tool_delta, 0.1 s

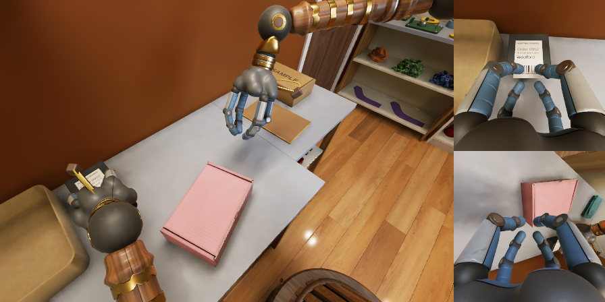R 44 438 440, -26 85 -47, -91 -38 -18, 30, tips 0 -25 179, 25 0 179, 0 25 178, -25 0 179. L -351 526 273, -57 63 53, 16 -55 82, 40, tips 0 29 179, 30 0 179, 0 -30 179, -29 0 179. Base. Camera 623, -1 77 64, 100 1 0

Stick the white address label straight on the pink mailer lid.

R500500500500500500501i500500500m500500500r500501500 L498498519501499500501i500500500m500500500r500500499 B500500500
